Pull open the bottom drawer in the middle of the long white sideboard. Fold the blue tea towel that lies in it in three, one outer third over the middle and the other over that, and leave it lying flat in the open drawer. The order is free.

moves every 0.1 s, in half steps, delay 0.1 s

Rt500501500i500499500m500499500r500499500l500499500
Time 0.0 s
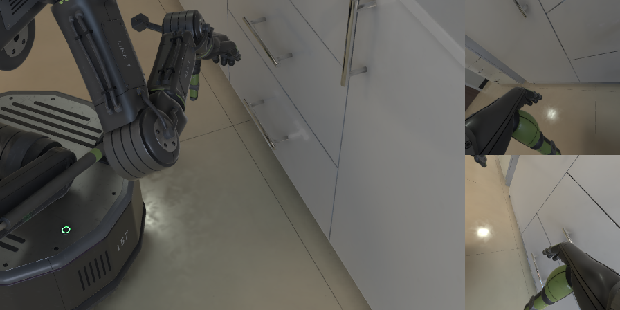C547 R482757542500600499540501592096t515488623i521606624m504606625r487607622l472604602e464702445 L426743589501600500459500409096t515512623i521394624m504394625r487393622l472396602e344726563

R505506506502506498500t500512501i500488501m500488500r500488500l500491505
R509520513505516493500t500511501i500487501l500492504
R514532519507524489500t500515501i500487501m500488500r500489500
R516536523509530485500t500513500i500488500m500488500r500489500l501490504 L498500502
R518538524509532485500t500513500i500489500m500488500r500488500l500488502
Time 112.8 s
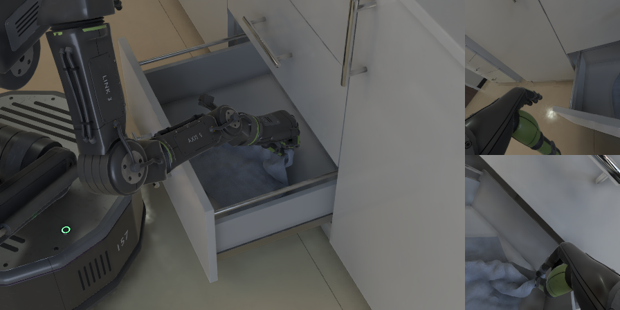C547 R522798531528595511579471554000t514534624i518547624m507545563r490543556l478542551e448728458 L426754589501600500459501409096t515512623i521394624m504394625r487393622l472396602e344737563

hold
R516510494500504496500
R531524487501506490500
R541532484501506488500
R543534486499506488500
R547534487499508486500
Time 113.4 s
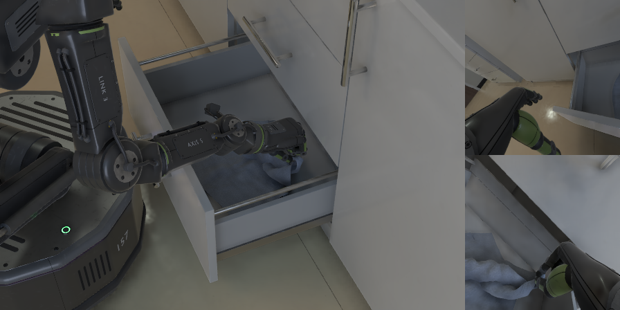C547 R529803528535593510578465551000t514534624i518547624m507545563r490543556l478542551e444733467 L426754589501600500459501409096t515512623i521394624m504394625r487393622l472396602e344737563

R547536489497508486500
R547536491495506486500
R547534491493504487500
R541540492489502487500
R536544494482498484500e539500615
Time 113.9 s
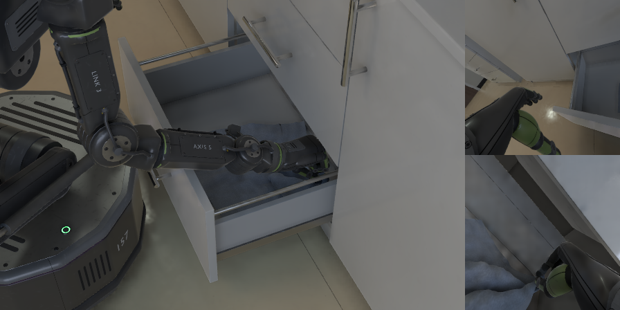C547 R543814525547588503576457550000t514534624i518547624m507545563r490543556l478542551e443740496 L426754589501600500459501409096t515512623i521394624m504394625r487393622l472396602e344737563

R528542495480496484500e555490585
R521532494483496486500e559484550
R512516499489498491500
hold
R502498496498500498500
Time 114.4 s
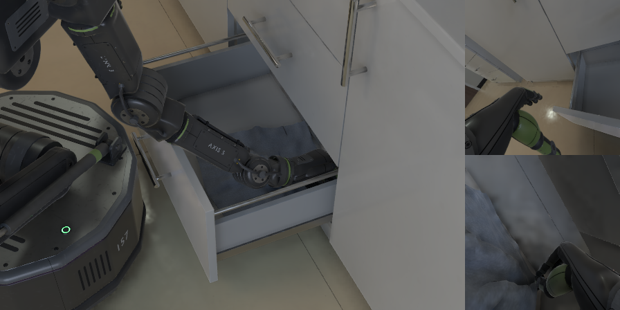C547 R548821525556582495570456556000t514534624i518547624m507545563r490543556l478542551e454737509 L426754589501600500459501409096t515512623i521394624m504394625r487393622l472396602e344737563

R500498498
hold
R500498500
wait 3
R502496498
hold
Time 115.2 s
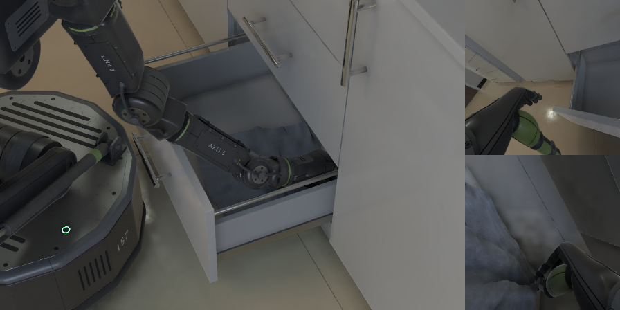C547 R548821524557582495569456557000t514534624i518547624m507545563r490543556l478542551e454737508 L426754589501600500459500409096t515512623i521394624m504394625r487393622l472396602e344737563

hold
hold
Rt502514496i502488494
Rt501499500i499507501m500499504r500498503l501498502
Rt501481501i498526502m500500506r500498507l501498506
Rt501475501i498535501m500498508r500498506l501498508
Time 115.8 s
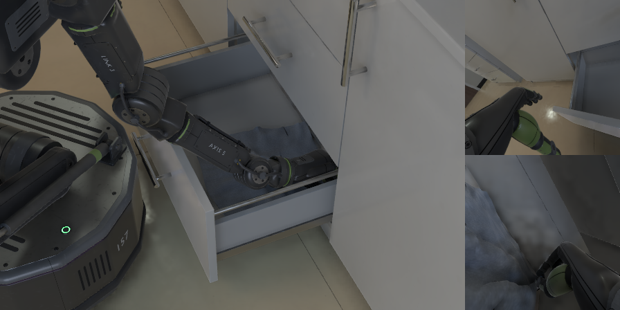C547 R548821524557582495569455557002t515532624i517554625m507544566r490541559l479540553e454737508 L426754589501600500459500409096t515512623i521394624m504394625r487393622l472396602e344737563

Rt501476500
Rt500488500i499517499m500500502r500500502
Rt501494499m500501503r500500502
R498500500t501496500i500502500r500500502
Rt501496500r500500502
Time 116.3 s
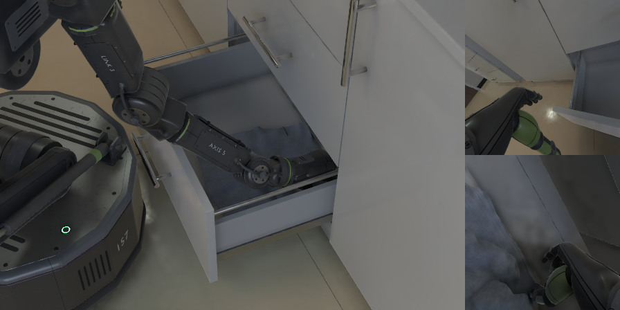C547 R548821524557582495569455557038t515511624i515584625m507544573r490540564l479539559e454737508 L426754589501600500459500409096t515512623i521394624m504394625r487393622l472396602e344737563

Rt501496500r500500502
Rt501496500
Rt501496500
hold
Rt501496500
R494492497503500506500
R485472493508502515500
R478458498510502519500
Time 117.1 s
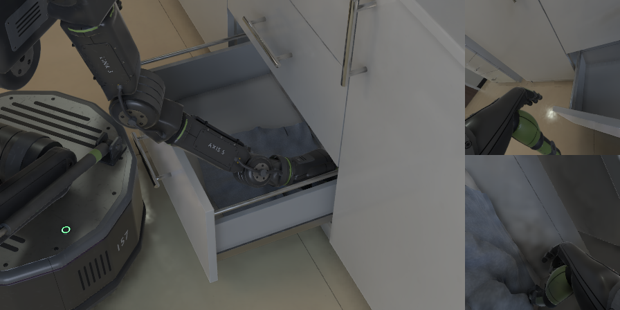C547 R547819523552585496572459556042t515507624i515584626m507544574r490540566l479539559e449739504 L426755589501600500459500409096t515512623i521394624m504394625r487393622l472396602e344737563

R479456506510500515500t500501501
R479464510509500513500t500503501
R473470513509498513500t500503500
R454468523506492518500
R433464531500484524500
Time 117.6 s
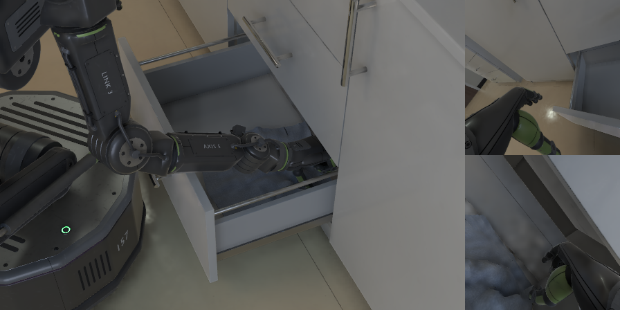C547 R539809526540592503577465554040t515509624i515584626m507544574r490540566l479539559e451734472 L426754589501600500460500409096t515512623i521394624m504394625r487393622l472396602e344737563

R413466537497478528500
R405468540495476529500
R405476532495472527500
R408488521494468523500
R426490519494466519500
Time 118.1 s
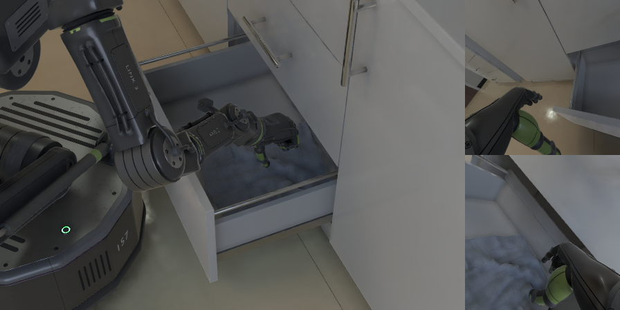C547 R511803534514599504566488574040t515509624i515584626m507544574r490540566l479539559e466719454 L426754589501600500459501409096t515512623i521394624m504394625r487393622l472396602e344737563

R446484527494464517500
R469480531495466515500
R485478532497472514500
R496482522499482508500
hold
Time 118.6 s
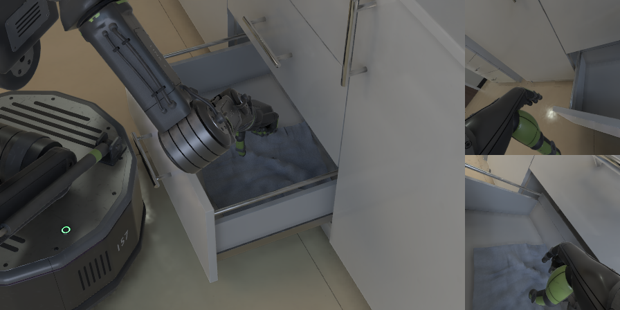C547 R505799540502600503549496587040t515509624i515584626m507544574r490540566l479539559e484708457 L426754589501600500460500409096t515512623i521394624m504394625r487393622l472396602e344737563

hold
R502498502500500500500
hold
hold
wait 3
R500498502
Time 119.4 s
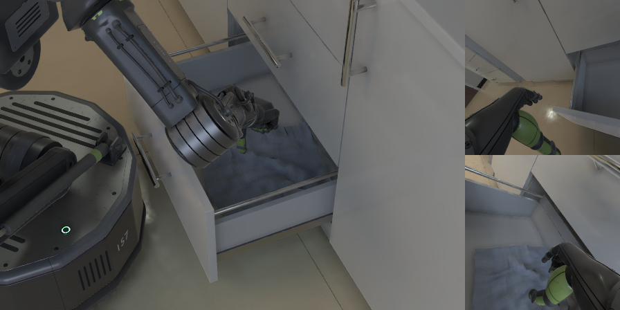C547 R505799540502600503548497588040t515509624i515584626m507544574r490540566l479539559e485707457 L426754589501600500459500409096t515512623i521394624m504394625r487393622l472396602e344737563

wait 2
R513516505498500500500
R529536507
R539550510498500502500
R543558512
R548560513498502502500
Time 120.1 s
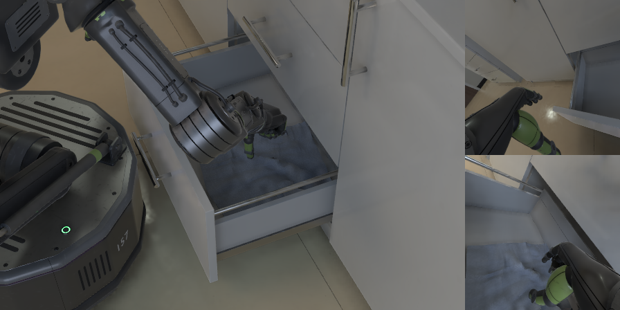C547 R513809542501600502548498588040t515509624i515584626m507544574r490540566l479539559e487711466 L426754589501600500460501409096t515512623i521394624m504394625r487393622l472396602e344737563

R547562511496502502500
R545558510
R539552508498500500500
R525540506
R512526503
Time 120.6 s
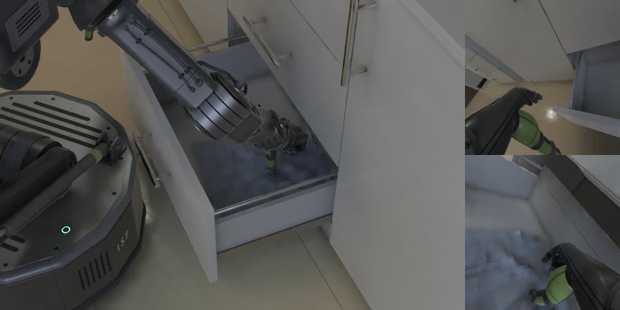C547 R523823544499600500549500587040t515509624i515584626m507544574r490540566l479539559e490716484 L426754589501600500460501409096t515512623i521394624m504394625r487393622l472396602e344737563

R502514500
hold
Rt499501500
hold
R496506498t499502501
R486506503498498498500
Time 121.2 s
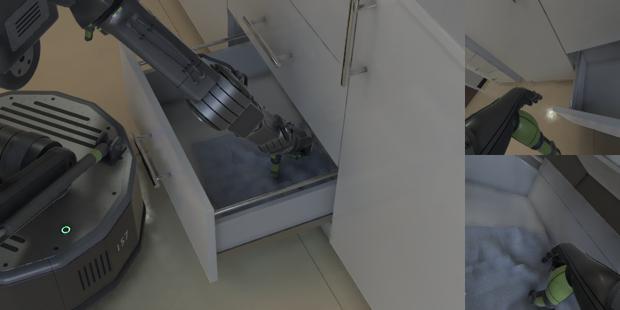C547 R524825545500600500549500587041t516508624i515584626m507544574r490540566l479539559e490717485 L426754589501600500459501409096t515512623i521394624m504394625r487393622l472396602e344737563

R473506509498496498500
R465506514498494500500t500501500
R463506516t503505500i501494500m500500499r500500499
R463506516500494500500t503511499i501487499m500500497r500500497l500500497
R463506514498494500500t503516498i502483498
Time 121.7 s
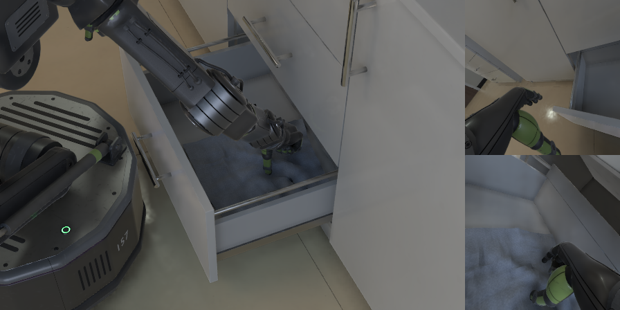C547 R516825549500600499545501590032t513514624i515577625m507544572r490540564l479539558e488719484 L426754589501600500459501409096t515512623i521394624m504394625r487393622l472396602e344737563

R465506515498494500500m500500497r500500497
R469504513500496500500t502508500m500500497r500500497l501500498
R479504508500496500500i499499501m500500497l501501498
Rt501499501i499501501m500500497r500500497l500500498
R496504498500500500500m500500497r500501498l500501498
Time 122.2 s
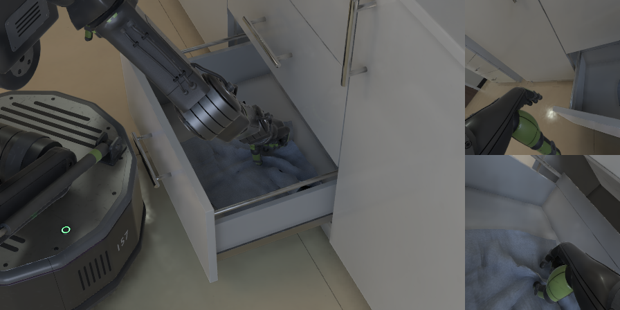C547 R512825552500600499542501591016t514524623i516567624m507544568r491540560l479540555e486720484 L426754589501600500459501409096t515512623i521394624m504394625r487393622l472396602e344737563

Rt502500501i500500501m500500499
Rt501499501i499501501m500500501r499501501l500500501
Rm500500503
Rt501493501i499508501m500500502r500500502l501499502
Rt501484501i499518501m500499504r500500503l500499503
Rt501477501i500525501m500499504r500501503l500498503
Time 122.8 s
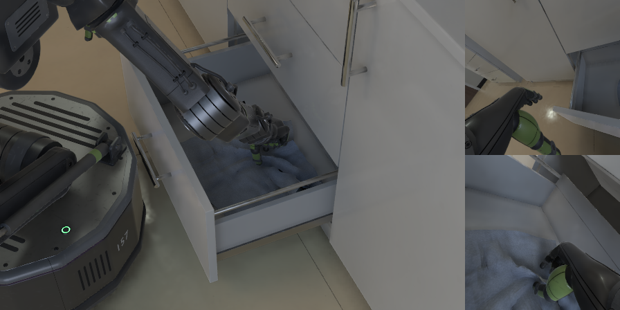C547 R512825552500600499542500591028t514517625i515577626m507543570r490541562l479539557e486720484 L426754589501600500460501409096t515512623i521394624m504394625r487393622l472396602e344737563

R496506496t501478500i500523500m500500505r500500503
Rt501483499i501517499l500500502
Rt501489498i501510498
Rt501496499i501504499r500499502
Rt500507501i500493501m500500499r500499500
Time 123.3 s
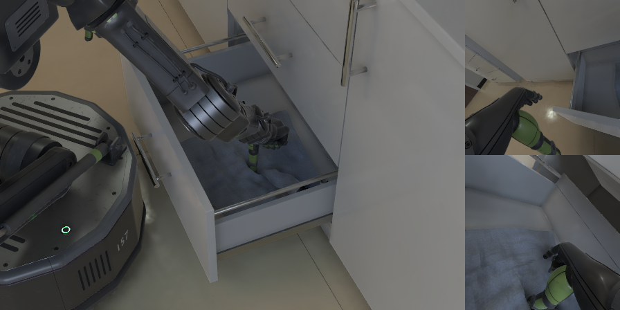C547 R511825552500600499542501591058t515498624i515597625m507543574r490540566l478539559e485721484 L426754589501600500459501409096t515512623i521394624m504394625r487393622l472396602e344737563

Rt500516501i500485502m500500497r500500497l501501498
Rt500517501i500484502r500500497
Rt501512501i501489501m500500497r500500497l501501497
Rt501505500i501495500m500500497r500500497l501500498
R497506494t500501499i500499499m500500497l500500498
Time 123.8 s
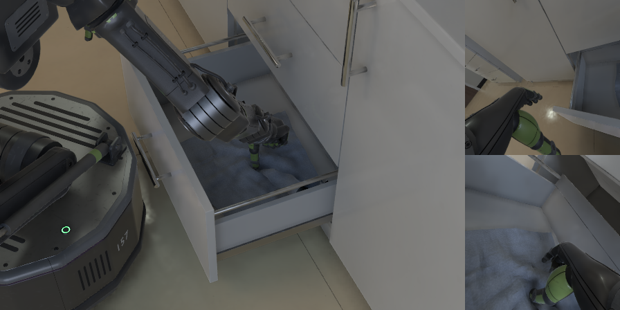C547 R512825552500600500542500591038t515511625i515584627m507544570r490540561l479540556e486721484 L426754589501600500459501409096t515512623i521394624m504394625r487393622l472396602e344737563

R497504494t500499499i500501499m500500497r500500497l500500498
Rt500500499i500499499m500500497r500501498
Rt500501500i500498500m500500499r500501500
Ri500497500m500500501r500501502l500500501
Rm500500503l500500502
Ri500498500m500500503r499500503
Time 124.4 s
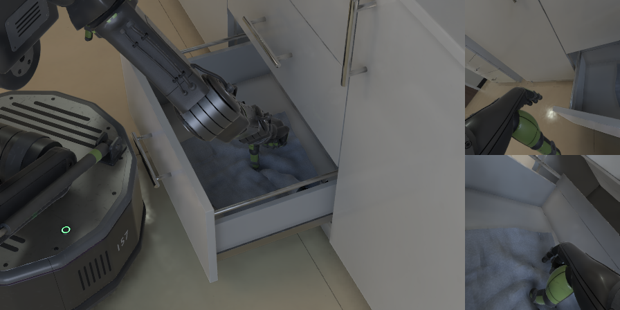C547 R511825552500600499542500591037t515512624i515584626m507543569r490541561l479540556e486720483 L426754589501600500459501409096t515512623i521394624m504394625r487393622l472396602e344737563

Rm500500503l500500502
Ri500499500r500499502
Rm500500502
Rr500500501l501499501
Rr500500501
R498502498
R496502500t500495501i500504501m500500501r500500501l500500501
R496502502t500485501i500513500m500500502r500500501l500500501
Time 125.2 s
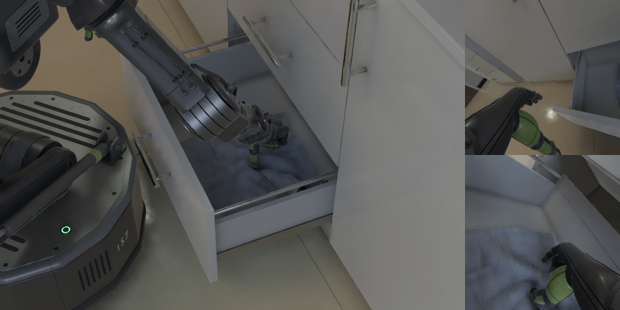C547 R511825552500600499542501591037t515512624i515584625m507543572r490540564l479539558e485721483 L426754589501600500459501409096t515512623i521394624m504394625r487393622l472396602e344737563

R496502504t500480500i500516500r500500502
R497504506t501481498i500517498l500500501
R496504504t501486497i500510498
R496502504t502491497i501506498
R497500506i501504499
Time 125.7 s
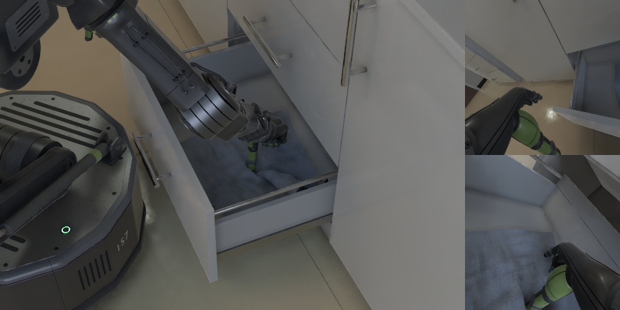C547 R511825554500600499542501591070t515488623i515604624m507543574r490540566l479539560e485721485 L426754589501600500460500409096t515512623i521394624m504394625r487393622l472396602e344737563

R497498508
R497500508t500499500
R499502506t500502501i499500500
R498502504t500504502i500498501
Rt500507502i500496501
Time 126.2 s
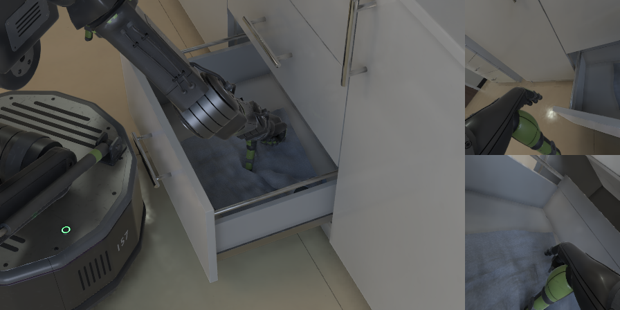C547 R510826556500600499542501591075t516485622i515607623m507543574r490540566l478539560e485722486 L426754589501600500459500409096t515512623i521394624m504394625r487393622l472396602e344737563

Rt500512504i501491503m500500498r500500498l500500498
Rt500520504i500481504m500500497r500500497l501500497
Ri500485504m500500497
Rt500510501i500492502m500500497r500500497l501501497
Rt500503500i500498500m500500497r500500497
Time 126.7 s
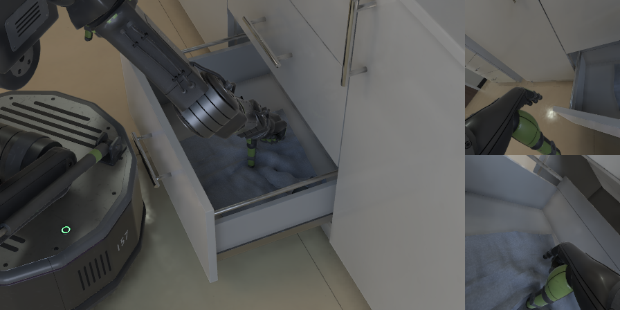C547 R510825556500600500542500591052t515502626i515594627m507544571r490540563l479539557e485722486 L426754589501600500460501409096t515512623i521394624m504394625r487393622l472396602e344737563

Rt500499500i501500500m500500497l500500498
Rt500498500i500502500m500500497r500500497l500500498
R495494492t500509501i500492501r500501498l500501499
R491474491t501523500i501478501l500501499
R493452487t502535498i502466499m500501498r499501499l500501499
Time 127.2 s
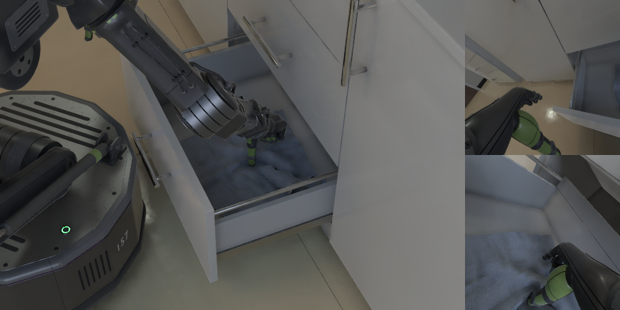C547 R509823555500600499542501591040t515509627i515585628m507544567r490541559l479541554e485721483 L426755589501600500459500409096t515512623i521394624m504394625r487393622l472396602e344737563

R493442475500502500500t502529496i502472497m500501498r499501498l500501498
R496444456502504500500t499483498i499520497m499500508r500499507l500498506
R499466466502504498500t499483500i499517499
Rt499492500i499505499m500500504r500499504l500499503
Rt500495499i500501499m500500502r500500502l501500502
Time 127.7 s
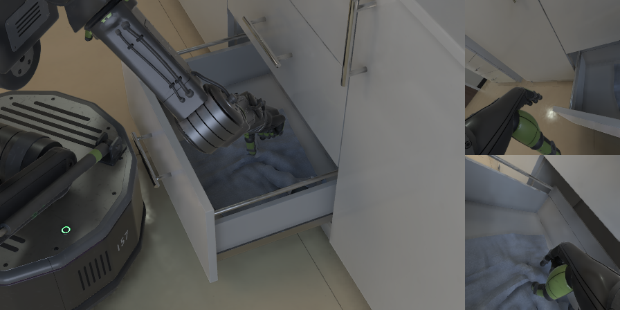C547 R509812548501600500544499590033t515515625i515581626m506544573r490540565l478539559e486715471 L426754589501600500459501409096t515512623i521394624m504394625r487393622l472396602e344737563

Rt500494499i500505499
R500498500l500500502
R500486484502502500500m500500501l500500501
R502470460502504500500t500498500
R504458435504506500500
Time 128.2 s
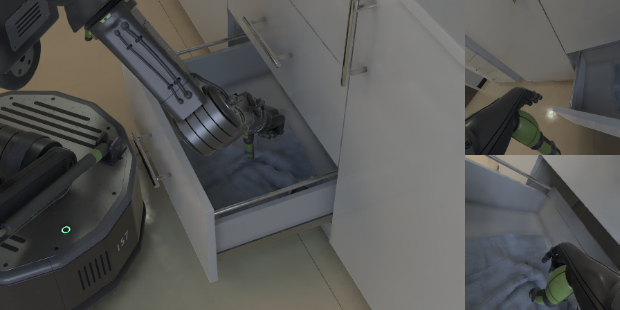C547 R509811546501600501545499589038t515510624i515584625m506543574r490540566l479539560e486713466 L426754589501600500459500409096t515512623i521394624m504394625r487393622l472396602e344737563

R504450421506508497500
R502452423504508498500
R504460437502506498500
R504474461502504500500
hold
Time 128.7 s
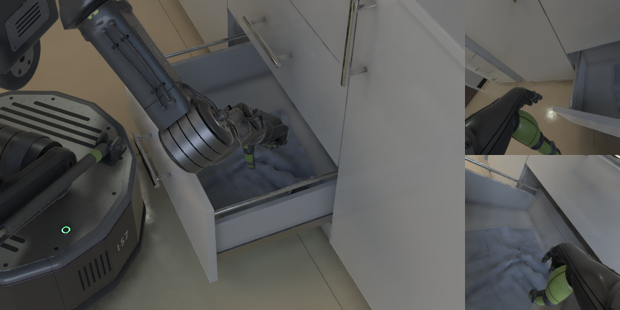C547 R510799528503600504550495586039t515509624i515584625m506543574r490540566l479539560e482703449 L426754589501600500459500409096t515512623i521394624m504394625r487393622l472396602e344737563

hold
R498500500
hold
hold
R500498500
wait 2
R498500500
hold
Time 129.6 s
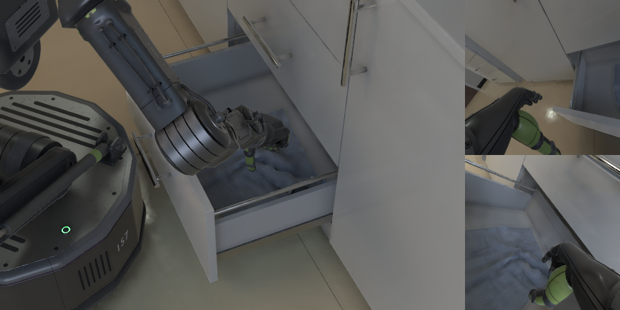C547 R510799527502600505551495586039t515509624i515584625m506543574r490540566l479539560e482703449 L426754589501600500459501409096t515512623i521394624m504394625r487393622l472396602e344737563

hold
R500502500
R496518504498490502500
R491538509498480504500
R489552513499474506500
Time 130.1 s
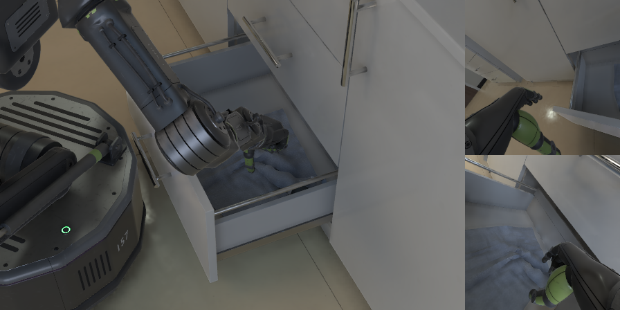C547 R509802528501600504546496588039t515509624i515584625m506543574r490540566l479539560e484703452 L426754589501600500459501409096t515512623i521394624m504394625r487393622l472396602e344737563

R487560513499470508500
R489562513499468508500
R489560511499470506500
R491552509499476506500
R491544507498482504500
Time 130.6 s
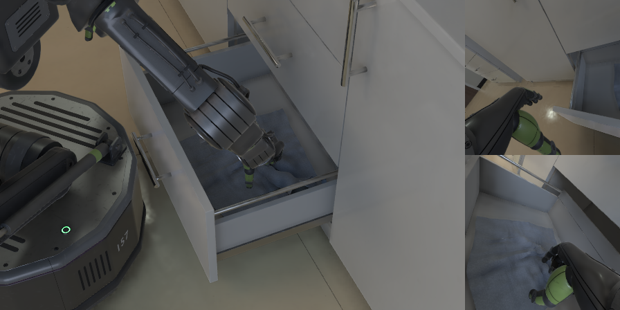C547 R506819531493600503520499598039t515509624i515584625m506543574r490540566l479539560e493708470 L426754589501600500459501409096t515512623i521394624m504394625r487393622l472396602e344737563

R496534504498490502500
R496526502
R498514500
hold
hold
